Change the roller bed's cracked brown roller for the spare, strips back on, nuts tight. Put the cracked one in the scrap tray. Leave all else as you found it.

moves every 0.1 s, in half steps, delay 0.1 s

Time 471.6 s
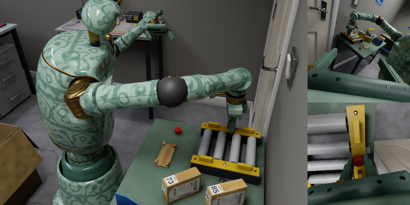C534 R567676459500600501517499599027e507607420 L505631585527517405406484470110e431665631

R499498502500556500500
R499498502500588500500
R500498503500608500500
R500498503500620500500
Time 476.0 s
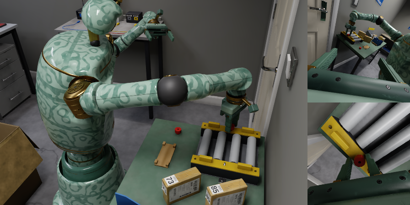C534 R567676459500600501444501417037e507607421 L505631585527517405406484470110e431665631

R498498499500384500500
R498498499500384500500
R500500500500384500500
R499498502500382500500
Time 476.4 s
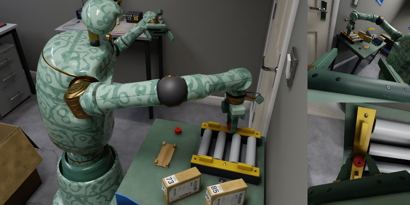C534 R567676459500600501535501406037e507607421 L505631585527517405406484470110e431665631

R499498502500384500500
R498498499498384499500
R498500499498384499500
R498500499500384500500
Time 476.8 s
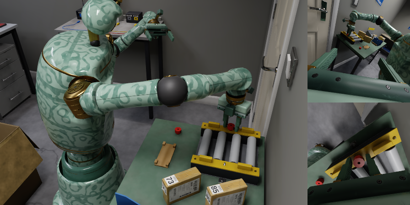C534 R567676459501600501589500454037e507607420 L505631585527517405406484470110e431665631

R500498500500388500500
R500498500500404500500
R500498500499426502463
R498498499499460502500
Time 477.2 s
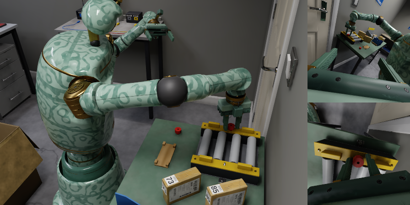C534 R567676459501600501596499526034e507607420 L505631585527517405406484470110e431664631

hold
hold
hold
hold
R501500498500526500500
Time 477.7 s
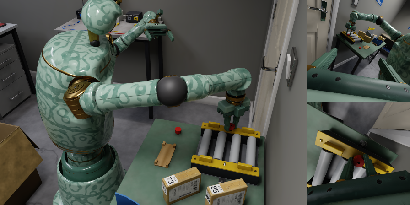C534 R567676459500600501593500537027e507607420 L505631585527517405406484470110e431665631

R500500497500558500500
R500500497498588499500e500492506
R500500497498610499500
R500500497498620499500
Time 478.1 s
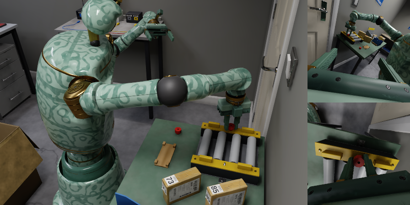C534 R567676459500600501598500482027e507606421 L505631585527517405406484470110e431665631

R500500497498622499500
R500500497498622499500
R500500497498622499500
R500500497498622499500
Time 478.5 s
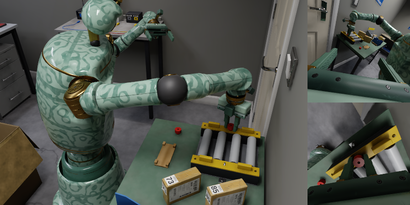C534 R567676459499600501558501418027e507607421 L505631585527517405406484470110e431665631

R500500497498622499500
R500500497498620499500
R498500499498618499500
R498500499498620499500
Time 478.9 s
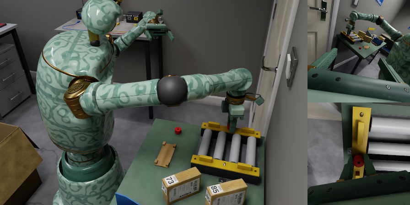C534 R567676459499600501475501403027e507607420 L505631585527517405406484470110e431665631

R498498499498622499500
R498498499498622499500
R498498499498620499500e500494503
R500498500498620499500
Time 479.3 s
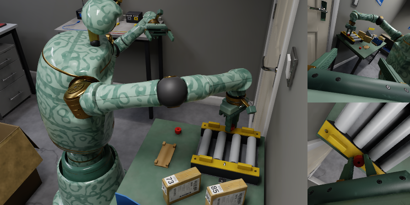C534 R567676459500600501410501457027e507607420 L505631585527517405406484470110e431665631

R500498500500620500500
R500498500500602500500
R500498500501578498500
R502498501501546498500
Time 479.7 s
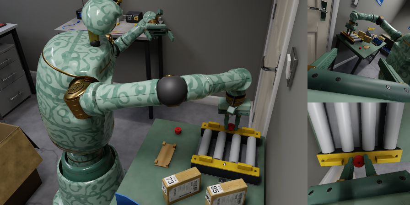C534 R567676459500600500405500531026e507607420 L505631585527517405406484470110e431665631

hold
hold
hold
R500498500500504500511
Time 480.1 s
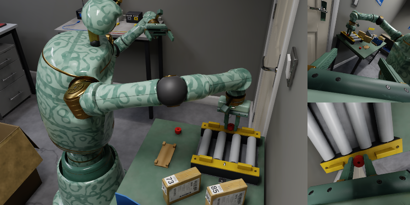C534 R567676459500600501409500542026e507607420 L505631585527517405406484470110e431665631

hold
R500500500
hold
R500492500
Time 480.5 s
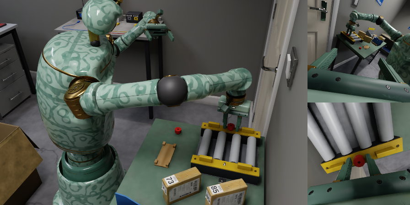C534 R567676459500600501410499544037e507607421 L505631585527517405406484470110e431665631

R500476500
R496462502500494500500
R487454502500486500500
R479462503500474500505
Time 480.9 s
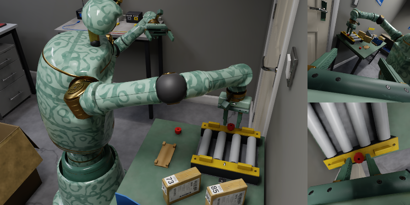C534 R566670459500600501408500539037e506603420 L505631585527517405406484470110e431665631

R468482506500458500500
R453498512500436500500
R436506515500414500500
R426508517500398500500
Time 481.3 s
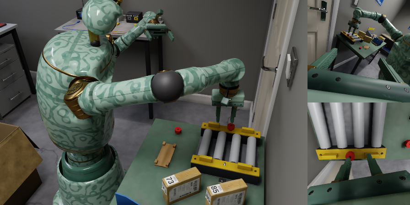C534 R555668462500600501401501487042e503600415 L505631585527517405406484470110e431665631

R419510519502392501500e480484469 Le500498500
R419510519500390503500
R416510520499388502500
R418510518500390500500
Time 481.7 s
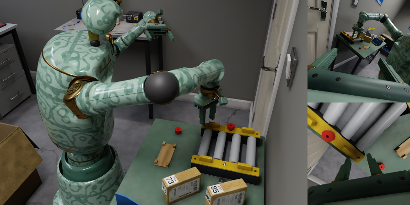C534 R538671466501600500441501419042e499597409 L505631585527517405406484470110e431664631

R416510520502388501500
R422508519500394503500
R429508517499402502500
R440514514500418500500
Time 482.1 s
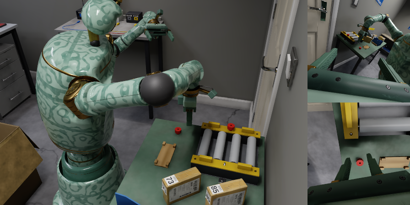C534 R524672469500600500503500400042e497596406 L505631585527517405406484470110e431665631

R451524510502436501500e500500500
R468532506500458503500
R483538504499478502500
R493530502500492500500
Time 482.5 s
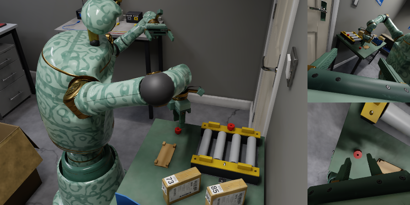C534 R517679470500600500537500407042e498597406 L505631585527517405406484470110e431664631

R497514500
hold
hold
R500500500
hold
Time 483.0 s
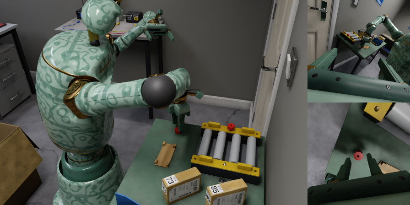C534 R516681470500600500537500407042e498598406 L505631585527517405406484470110e431664631

hold
R500500497
hold
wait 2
R499512502
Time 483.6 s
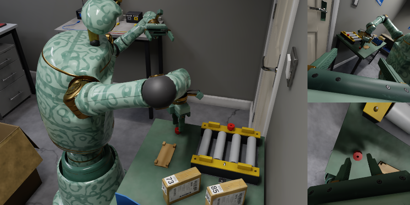C534 R516681470500600500537500407042e498598406 L505631585527517405406484470110e431664631

R497524503
R497530503
R497528503
R499520502
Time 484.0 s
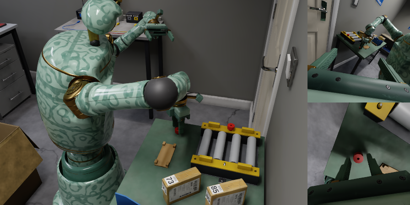C534 R516686471500600500537500407042e500601407 L505631585527517405406484470110e431664631

R498512499
hold
hold
hold
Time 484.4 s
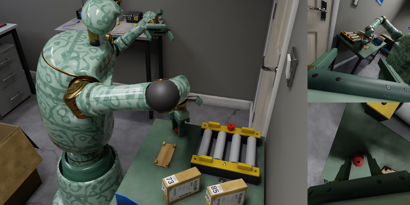C534 R516688471500600500537500407042e500602407 L505631585527517405406484470110e431664631

R499500502500500500460
R499500502500500500460
R500498500500500500460
R500498500500500500490
R498498499500500500490
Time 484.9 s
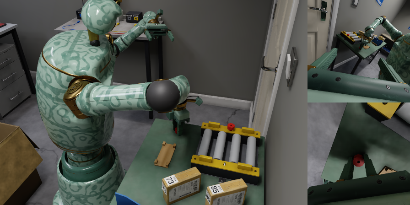C534 R516688471500600500537500407027e500602408 L505631585527517405406484470110e431664631

R498500499500500500490
hold
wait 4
R500482500
R501464498500496500500
